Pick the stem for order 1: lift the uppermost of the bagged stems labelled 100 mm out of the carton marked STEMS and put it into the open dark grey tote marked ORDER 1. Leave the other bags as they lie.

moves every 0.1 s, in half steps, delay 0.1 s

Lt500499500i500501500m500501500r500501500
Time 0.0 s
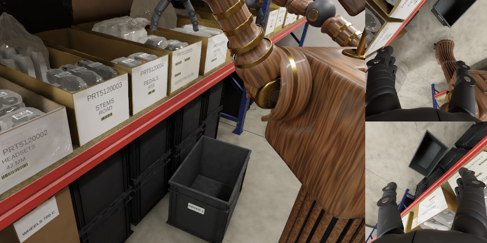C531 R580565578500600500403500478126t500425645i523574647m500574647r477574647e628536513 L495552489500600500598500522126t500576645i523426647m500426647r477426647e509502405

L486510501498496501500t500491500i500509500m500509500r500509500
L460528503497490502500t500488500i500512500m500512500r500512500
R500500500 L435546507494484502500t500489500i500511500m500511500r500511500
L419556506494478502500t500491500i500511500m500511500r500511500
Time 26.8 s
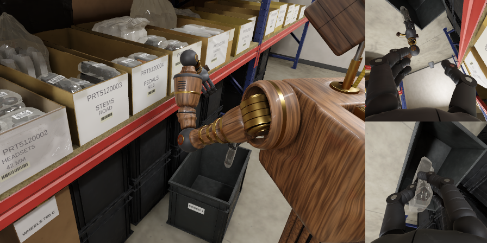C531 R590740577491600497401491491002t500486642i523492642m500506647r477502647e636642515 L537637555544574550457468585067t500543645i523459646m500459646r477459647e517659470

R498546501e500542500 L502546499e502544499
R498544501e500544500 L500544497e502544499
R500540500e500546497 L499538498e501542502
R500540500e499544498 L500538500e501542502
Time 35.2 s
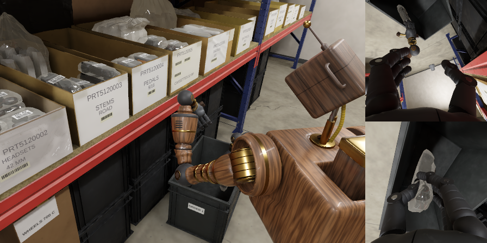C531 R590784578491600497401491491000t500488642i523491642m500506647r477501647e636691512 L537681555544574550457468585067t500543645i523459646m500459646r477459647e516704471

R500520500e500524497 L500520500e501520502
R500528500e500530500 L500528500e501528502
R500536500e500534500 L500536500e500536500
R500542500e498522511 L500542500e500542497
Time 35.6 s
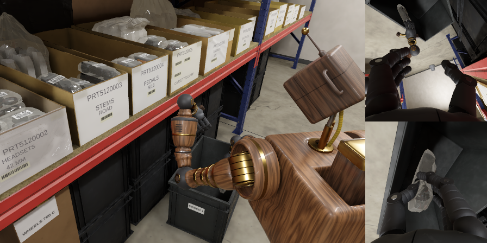C531 R590791577491600497401491491000t500488641i523491642m500505647r477501647e636697512 L537688555544574550457468585067t500543645i523459646m500459646r477459647e517710471

R500550500e497508520 L500550500e501546494
R498548501e498522511 L500548500e502546496
R500544503e500540503 L500544497e502544499
R500540503e500544500 L500540497e500542500
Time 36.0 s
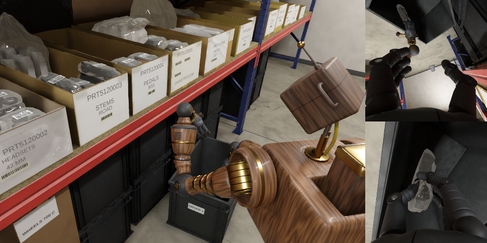C531 R590802577491600497401490491000t500488641i523491642m500505647r477501647e636703515 L537699555544574550457468585067t500543645i523459646m500459646r477459647e517721470

R500542503e500544500 L500542500e502544499
R500542500e500544500 L500544500e502544499
R500542500e500544500 L502542499e502544499
R498540501e500544500 L502540499e500542500
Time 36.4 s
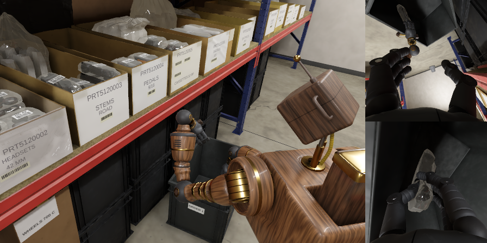C531 R590811577491600497401491491000t500488641i523491642m500505647r477501647e636713515 L537708555544574550457468585067t500543645i523459646m500459646r477459647e517731470

R498542501e500544500 L500542500e500542500
R500542500e500544500 L500542500e500544500
R500542500e500544500 L500542500e500544500
R498544501e500542500 L499544498e500544497
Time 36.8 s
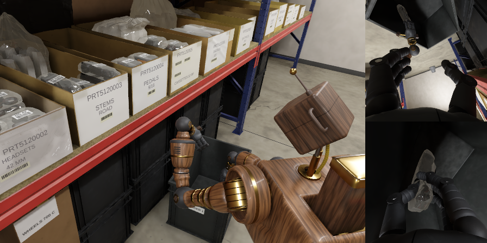C531 R590821577491600497401491491000t500488641i523491642m500505647r477501647e636723515 L537718555544574551457468585067t500543645i523459646m500459646r477459647e517741470

R498544501e500542500 L499544498e502544499
R498544501e500544500 L502544499e502544499
R500540503e502544499 L502542499e503544500
R501540502e502544499 L500540500e501542502
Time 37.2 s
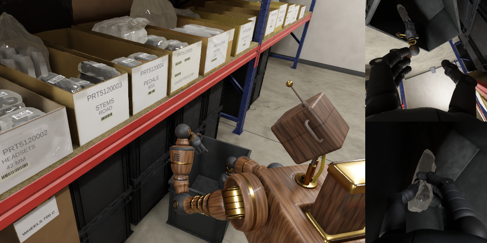C531 R590831578491600497401490491000t500488641i523491642m500505647r477501647e636733515 L537728555544574550457468585067t500543645i523459646m500459646r477459647e517751470

R500542500e500544500 L500542500e500542500
R500542500e500544500 L500542500e502544499
R498544501e500544500 L500544500e502544499
R498542501e500546497 L502542499e500542500
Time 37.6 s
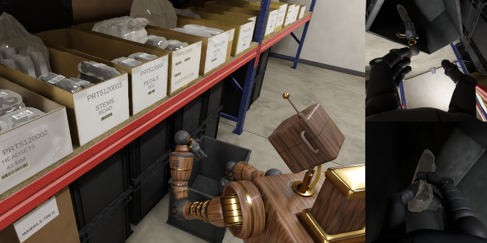C531 R590841578491600497401491491000t500488641i523491642m500505647r477501647e636743515 L537738555544574550457468585067t500543645i523459646m500459646r477459647e517761470

R500534500e502560489 L502536499e500540503
R500524500e503568480 L500526500e499532506
R500518500e500544487 L500516500e500520503
Re500514497
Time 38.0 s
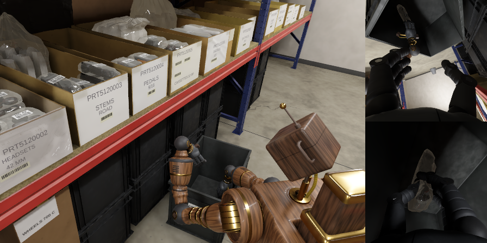C531 R590848578491600497401491491000t500488641i523491642m500505647r477501647e636755512 L537745555544574550457468585067t500543645i523459646m500459646r477459647e517768471

hold
hold
L499502498
R500500500
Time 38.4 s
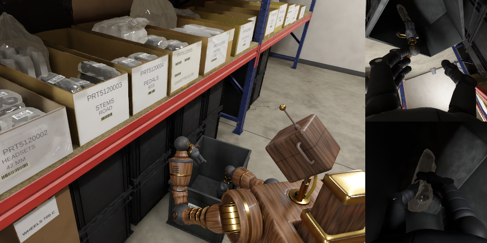C531 R590848578491600497401491491000t500488641i523491642m500505647r477501647e636755512 L537745555544574550457468585067t500543645i523459646m500459646r477459647e516768471

hold
hold
Rt500510496
Rt500504498i500508503m500496497r500498497
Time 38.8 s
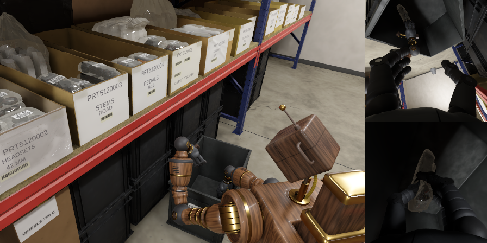C531 R590848578491600497401491491000t500489641i523491642m500505647r477501647e636755512 L537745555544574550457468585067t500543645i523459646m500459646r477459647e516768471

Rt500487502i500524505m500515500r500517500
Rt500474504i500544505m500529500r500533500
Rt500473503m500523499
Rt500476501i500528501m500524498r500526498
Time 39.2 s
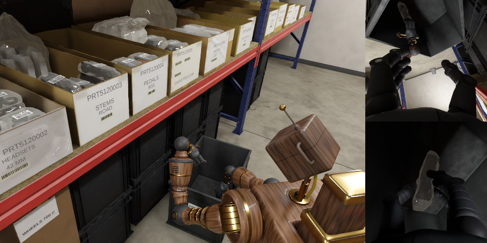C531 R590848578491600497401491491042t500469645i523525647m500529648r477528648e636755512 L537745555544574550457468585067t500543645i523459646m500459646r477459647e516768471

Rt500487500i500515499m500512498r500512498
Rt500496500i500507499m500505499r500505499
R500498500
R492484506500500503500
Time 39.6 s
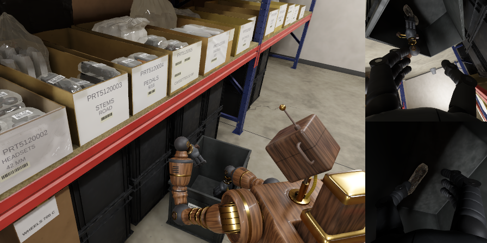C531 R590848578491600497401491491064t500458645i523539646m500540646r477540646e636755512 L537745555544574550457468585067t500543645i523459646m500459646r477459647e516768471

R482464513500498507500t500501500
R473436523500496510500
R466416528500496513500
R466402531500496513500
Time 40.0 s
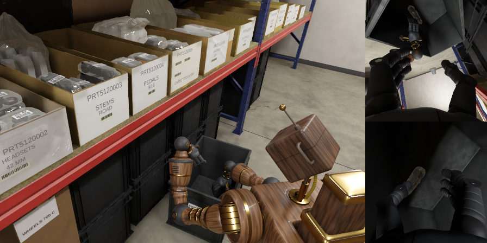C531 R584835583484599497402483489063t500459645i523539646m500539646r477539646e635753513 L537745555544574550457468585067t500543645i523459646m500459646r477459647e516768471

R471400527498496511500
R475398524500496510500
R481396517499498508500
R485394514499498508500
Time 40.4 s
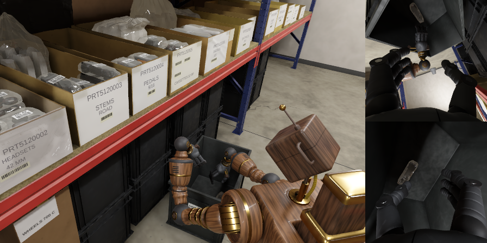C531 R578812588476597496404476486063t500459645i523539646m500539646r477539646e634748516 L537745555544574550457468585067t500543645i523459646m500459646r477459647e516768471

R487394512500498507500
R492410506500498507500
R495426504
R498458504
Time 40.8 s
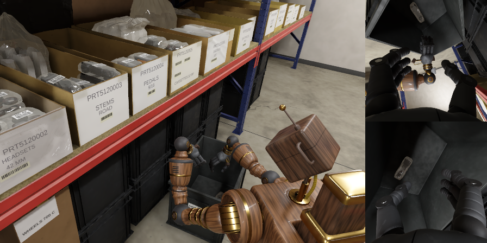C531 R576792590471596496405471485063t500459645i523539646m500539646r477539646e633745517 L537745555544574550457468585067t500543645i523459646m500459646r477459647e516768471

R498484501
hold
R500500500501500502500
hold
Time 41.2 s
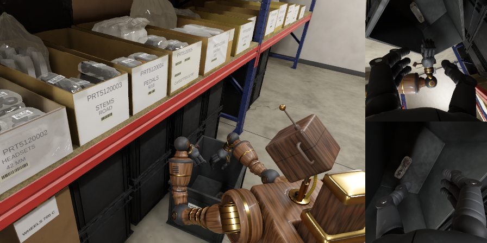C531 R576790590471596496406471485063t500459645i523539646m500539646r477539646e633744517 L537745555544574550457468585067t500543645i523459646m500459646r477459647e516768471

hold
hold
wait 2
R501500502
hold
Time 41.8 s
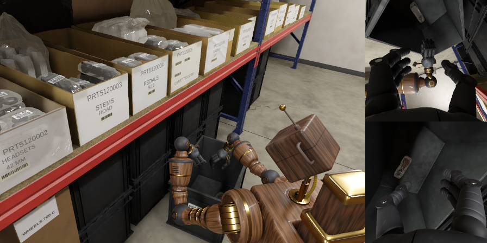C531 R576790590471596496406471485063t500459645i523539646m500539646r477539646e633744517 L537745555544574550457468585067t500543645i523459646m500459646r477459647e516768471

R500500500
hold
hold
hold
